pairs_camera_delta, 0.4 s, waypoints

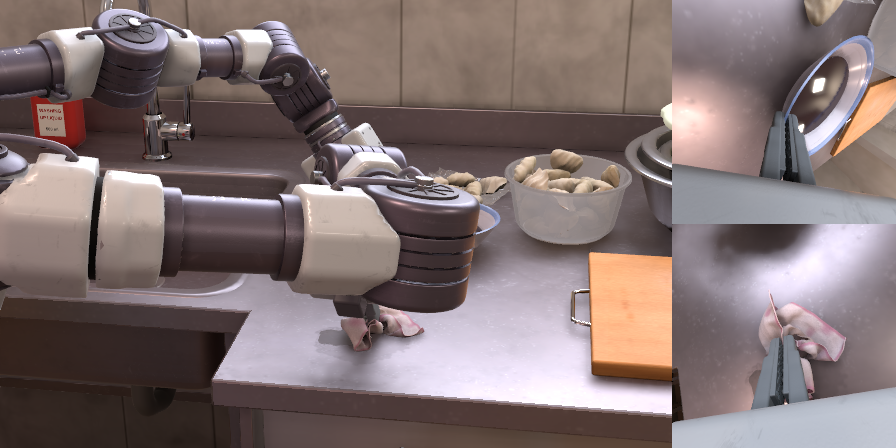R 42 119 1389, 17 53 83, 96 8 -25, 3. L 70 1 1608, 53 84 7, 73 -42 -53, 2. Camera 627, -2 -93 -37

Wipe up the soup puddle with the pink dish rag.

R: position x=-2 y=+6 z=-10 grip=-3 | L: position x=+0 y=+0 z=+0 rotation rx=-0.2 ry=+0.0 rz=-0.1 grip=-2
